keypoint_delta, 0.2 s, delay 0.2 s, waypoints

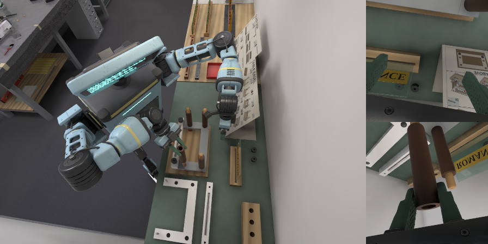R -82 797 341, 51 77 -39, 61 0 79, 30. L 127 872 486, 0 100 0, 22 0 98, 110. Base. Camera 1084, -8 85 52, 100 9 0

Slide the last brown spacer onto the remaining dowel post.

R499578500520500523484500477 L499500501 B499500500
